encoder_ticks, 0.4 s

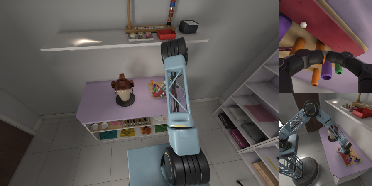R joints 5 55 -24 93 -123 -41 -15, 793 -214 87, 22 18 -96, -65 76 0, 4, tips 0 -16 158, 30 110 168, 0 11 160, -30 110 168. Torso joints 549. Base. Camera 19 192 938, 66 -10 -74, -15 -99 0
2103,2671,1772,3101,651,1580,1880,4,0,-16,158,30,110,168,0,11,160,-30,110,168,549,0,0,2048

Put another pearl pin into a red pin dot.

2189,2560,1892,3232,789,1623,1658,0,0,-9,154,30,99,174,0,2,154,-30,99,175,548,0,0,2048
